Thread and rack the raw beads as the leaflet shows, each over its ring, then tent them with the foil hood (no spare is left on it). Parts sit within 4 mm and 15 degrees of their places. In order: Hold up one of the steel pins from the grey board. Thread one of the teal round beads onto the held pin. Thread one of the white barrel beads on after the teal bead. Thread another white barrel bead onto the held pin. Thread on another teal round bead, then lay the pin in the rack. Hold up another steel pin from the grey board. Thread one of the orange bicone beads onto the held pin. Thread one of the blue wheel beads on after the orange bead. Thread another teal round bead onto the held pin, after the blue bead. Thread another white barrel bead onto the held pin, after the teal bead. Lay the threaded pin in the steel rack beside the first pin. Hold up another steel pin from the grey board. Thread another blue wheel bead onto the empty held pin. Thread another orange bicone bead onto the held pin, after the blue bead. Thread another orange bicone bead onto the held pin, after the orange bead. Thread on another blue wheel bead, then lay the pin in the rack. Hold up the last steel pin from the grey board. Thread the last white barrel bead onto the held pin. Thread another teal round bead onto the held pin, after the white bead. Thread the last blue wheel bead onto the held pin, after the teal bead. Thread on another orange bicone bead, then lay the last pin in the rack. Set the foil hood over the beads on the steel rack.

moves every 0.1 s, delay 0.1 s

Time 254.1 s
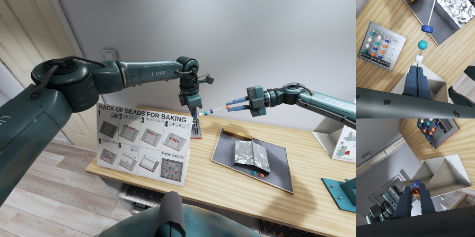C541 R549575362410538519527586457016e620546279 L516588356520598504520500402001e445527309

hold
R500502503
R499503505
R498504506
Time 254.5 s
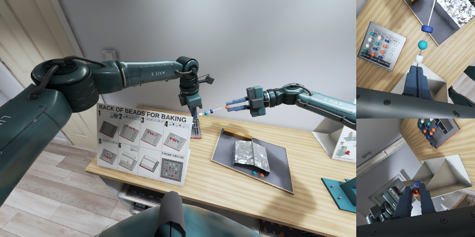C541 R549576363409538519527586457016e619546280 L516588356520598504520500402001e445527309

R498504506
R497503504
R496502502501500499500
R495502500
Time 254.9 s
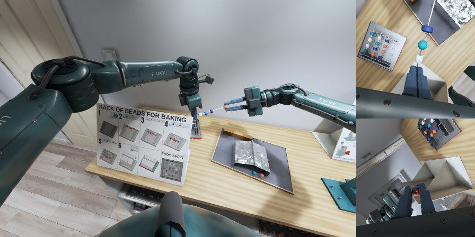C541 R548577365410538519527586457016e618547282 L516588356520598504520500402001e445527309

R493501499500500500500
R491502498
R488503497
R485504497
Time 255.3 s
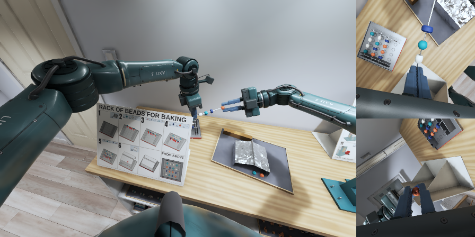C541 R544578364410538519528586457016e618547282 L516588356520598504520500402001e445527309

R484504497
R489502498
hold
hold
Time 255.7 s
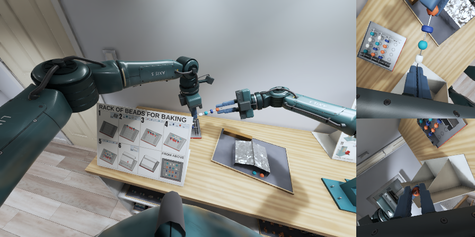C541 R539579363410538519528586457016e617548283 L516588356520598504520500402001e445527309

hold
hold
R500500500500500500510
R500500500500500500508
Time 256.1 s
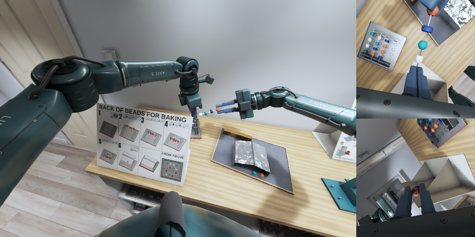C541 R539579363410538519528586457022e617548283 L516588356520598504520500402001e445527309

hold
hold
R501500500
R507497499e503494497
